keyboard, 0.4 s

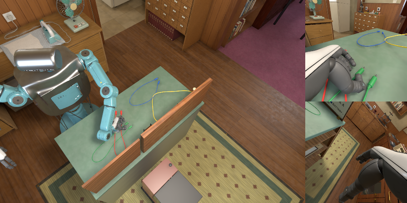R -782 1141 279, 0 100 0, 68 0 -73, 96, tips 15 -12 123, 21 106 124, 4 106 125. L -143 1279 571, 69 70 18, 26 0 -97, 15, tips 17 -26 106, 17 -68 107, 6 -43 74. Base. Camera 1294, 4 86 51, 100 -4 0

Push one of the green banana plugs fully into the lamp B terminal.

L> d6 f16 w1 l1 x1
